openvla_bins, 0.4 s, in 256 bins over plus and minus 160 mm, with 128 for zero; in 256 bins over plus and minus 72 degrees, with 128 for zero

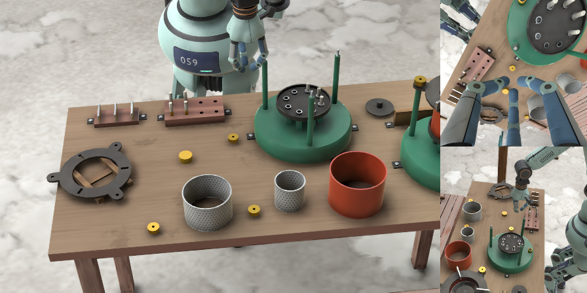R 67 -208 1847, 4 75 66, 24 63 -73, 16, tips 0 -17 146, 14 8 146, -14 8 147. Base. Camera 1289, -5 -75 -66

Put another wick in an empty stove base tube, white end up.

62 134 158 128 132 130 29 128 128 128 128 128 128 128 128 128 128 128 128
